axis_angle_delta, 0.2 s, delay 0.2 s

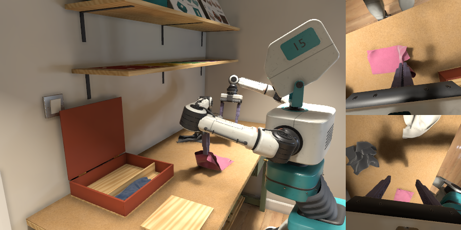R 515 -305 171, -4 24 -97, -99 -16 0, 89. L 438 80 104, -1 -8 -100, -2 100 -8, 3. Base. Camera -179 1092 596, 62 -75 -25, -77 -63 -1

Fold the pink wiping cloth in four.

right position: 0.0 0.0 0.0
left position: 0.1 -2.5 1.2; rotation: 1.00 0.05 0.03 1.5; gripper: 0.4
base: 0.0 0.0 0.0
